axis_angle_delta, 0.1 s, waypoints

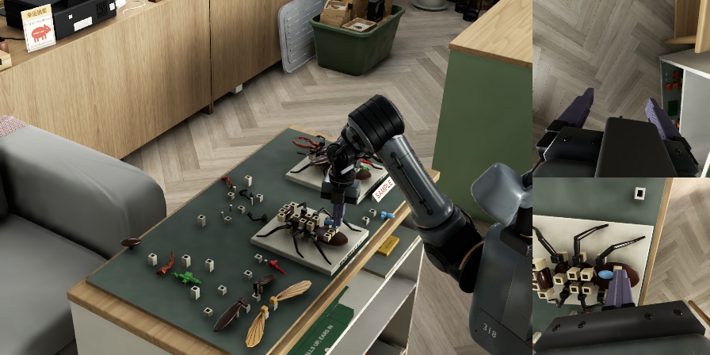R 52 -628 934, 0 0 -100, -63 78 0, 0. L 462 -37 707, 0 0 -100, 0 -100 0, 94. Base. Camera 1135 634 2110, -47 -70 -54, -84 55 2

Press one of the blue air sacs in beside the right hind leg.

right position: 0.0 0.0 -1.9; rotation: 0.51 0.26 0.82 0.2; gripper: 0.0
left position: -0.1 0.0 0.0
base: 0.1 0.0 0.0
